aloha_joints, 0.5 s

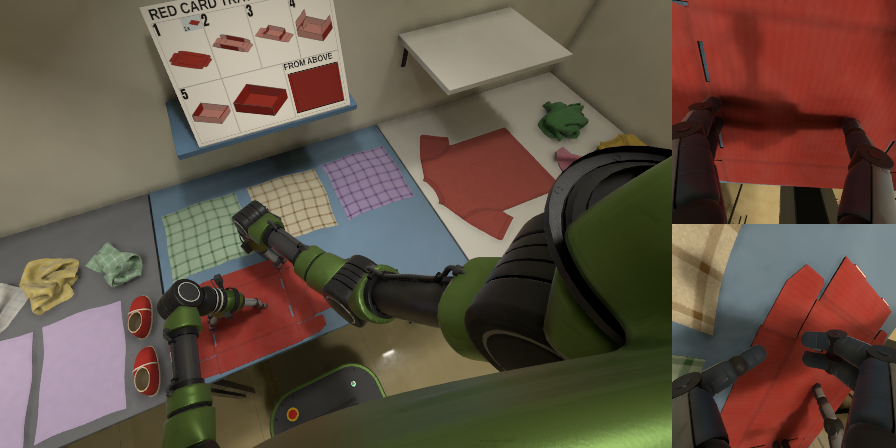R joints -25 24 54 3 -61 172, 534 -15 27, -32 -20 -93, -79 -49 37, 34, tips 0 -26 129, 12 25 130, -12 25 130. L joints -3 -4 88 40 -85 87, 423 131 16, 0 0 -100, -4 -100 0, 126, tips 0 75 145, 12 -75 146, -12 -75 146. Torso joints 750. Base. Camera 91 -28 939, 46 -21 -86, -41 -91 0
[-0.057, -0.072, 1.529, 0.699, -1.475, 1.510, 1.00, 0.000, 0.075, 0.145, 0.012, -0.075, 0.146, -0.012, -0.075, 0.146, -0.430, 0.422, 0.949, 0.046, -1.058, 2.998, 0.27, 0.000, -0.026, 0.129, 0.012, 0.025, 0.130, -0.012, 0.025, 0.130, 0.750, 0.000, 0.000, 0.000]

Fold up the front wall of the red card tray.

[-0.044, -0.122, 1.631, 0.717, -1.500, 1.562, 0.79, 0.000, 0.053, 0.145, 0.012, -0.051, 0.147, -0.012, -0.072, 0.147, -0.431, 0.416, 0.962, 0.045, -1.063, 3.000, 0.27, 0.000, -0.026, 0.129, 0.012, 0.025, 0.130, -0.012, 0.025, 0.130, 0.750, 0.000, 0.000, 0.000]
